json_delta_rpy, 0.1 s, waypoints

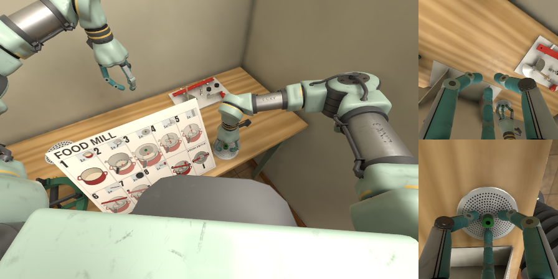R 439 -46 20, 0 0 -100, -100 -1 0, 41, tips 0 -28 147, 25 14 147, -25 14 147. L 538 334 250, 0 0 -100, 100 0 0, 25, tips 0 21 147, 18 -10 147, -18 -10 147. Base. Head 4 57. Camera 97 6 596, 54 4 -84, 7 -100 0

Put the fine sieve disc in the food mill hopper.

{"right": {"position": {"x": -0.2, "y": 0.1, "z": 0.1}, "rotation": {"roll": 0.5, "pitch": 0.0, "yaw": -0.5}, "grip": 0.21, "thumb": {"thumb_x": 0.0, "thumb_y": 6.5, "thumb_z": 0.0}, "index": {"index_x": -4.5, "index_y": -2.5, "index_z": 0.0}, "middle": {"middle_x": 4.5, "middle_y": -2.5, "middle_z": 0.0}}, "left": {"position": {"x": -0.3, "y": 0.7, "z": 0.0}, "rotation": {"roll": -0.1, "pitch": 0.1, "yaw": 0.5}, "grip": 0.17, "index": {"index_x": 0.0, "index_y": -0.1, "index_z": 0.0}, "middle": {"middle_x": 0.0, "middle_y": -0.1, "middle_z": 0.0}}, "base": {"forward": 0.1, "left": 0.0, "turn_left": 0.0}}
